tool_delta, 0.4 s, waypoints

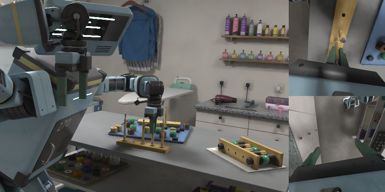R -183 145 850, 0 100 0, 24 0 97, 110. L 58 405 1519, 0 100 0, 44 0 90, 11. Base. Camera 1338, 1 15 99, 100 -4 0

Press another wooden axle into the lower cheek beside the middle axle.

R499501499500500500500 L499501498501500500489 B500500500
